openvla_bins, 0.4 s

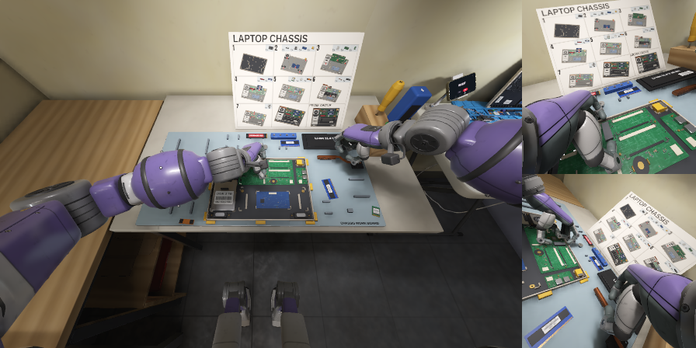R 250 -54 526, 0 50 87, -50 -75 43, 5, tips 17 33 106, 18 62 108, 7 43 74, -10 40 66. L 15 -28 590, 41 44 79, -1 88 -48, 27, tips 16 -18 107, 16 -77 107, 6 -43 71, -10 -41 62. Base. Head 0 60. Camera 511, 0 -50 -87

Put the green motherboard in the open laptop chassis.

128 128 128 128 128 128 12 128 128 128 128 128 128 128 128 128 128 128 128 128 126 124 128 128 128 76 128 128 128 128 128 128 128 128 129 128 128 129 128 128 128 128 128
